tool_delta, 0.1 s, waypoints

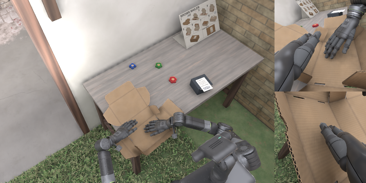R 111 1382 639, 1 100 1, -99 1 14, 30, tips 56 104 74, 27 143 97, 4 154 102, -18 145 97, -40 123 85. L -76 1296 573, 54 84 7, -38 32 -87, 30, tips 56 -104 75, 27 -144 96, 4 -153 102, -18 -145 97, -40 -123 85. Base. Camera 2153, -3 81 58, 100 3 0

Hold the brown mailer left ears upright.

R500497506505501500485t501500500i500500500m500490510r500499500l500501499 L468471520500500501499t500500500i500499499m500500500r500500500l501500500 B501500500
